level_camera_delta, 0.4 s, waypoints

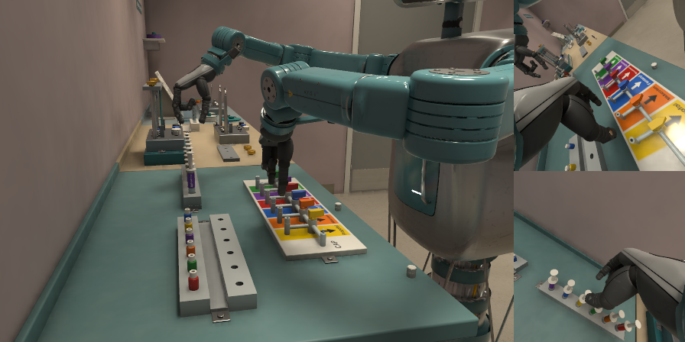R -162 141 1016, 5 97 -24, -98 0 -20, 21, tips 15 22 124, 15 72 125, 6 44 74. L 38 234 769, 0 100 0, 24 0 -97, 36, tips 15 -11 125, 16 -81 126, 6 -44 74. Base. Camera 335, 0 26 96, 100 0 0

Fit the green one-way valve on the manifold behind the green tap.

R500501500501501500501t500500500i500500500m500500500 L455505433500465500483t500490500i500513500m500500500 B500499500
